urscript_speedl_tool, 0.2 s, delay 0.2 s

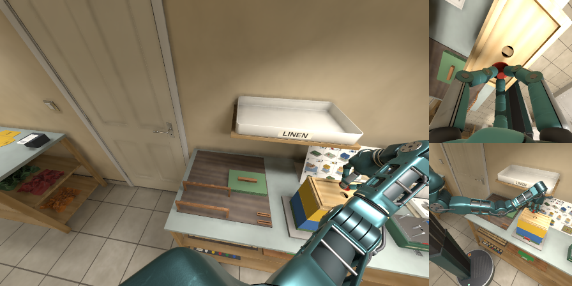R 520 492 309, -1 100 0, -11 -1 -99, 14, tips 0 -14 152, 13 8 154, -14 8 154. Base. Head 55 42. Camera 1692, 0 67 74, 100 0 0

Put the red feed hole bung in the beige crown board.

speedl(in_tool([0.013, 0.003, 0.068, 0.00, 0.01, 0.03]), a=5)
rq_move(237)
set_thumb([0.000, 0.000, 0.000])
set_index([0.000, 0.000, 0.000])
set_middle([0.000, 0.000, 0.000])
set_base([0.000, 0.000, 0.00])
set_head([0.00, 0.00])
